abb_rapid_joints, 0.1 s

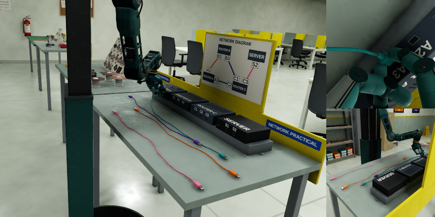R joints -54 13 93 3 -112 29, 363 330 930, 50 24 -83, 75 37 55, 22, tips 0 29 107, 19 11 157, -6 4 152. Torso joints 812. Base. Camera -152 -1222 1369, 31 90 -30, 95 -31 7
MoveAbsJ [-53.6,13.2,93.0,3.1,-111.9,28.6], vmax, fine, tool0;
g_MoveTo 22.2;
Set_thumb [0.0,29.3,106.5];
Set_index [18.6,10.7,157.2];
Set_middle [-6.4,3.7,152.3];
Set_torso [811.6];
Set_base [0.0,0.0,0.0];

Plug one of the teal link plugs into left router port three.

MoveAbsJ [-52.4,14.8,90.5,2.9,-110.9,27.4], vmax, fine, tool0;
g_MoveTo 7.4;
Set_thumb [0.0,29.2,106.6];
Set_index [5.4,3.4,152.4];
Set_middle [3.5,-1.9,146.5];
Set_base [-0.1,0.0,0.0];
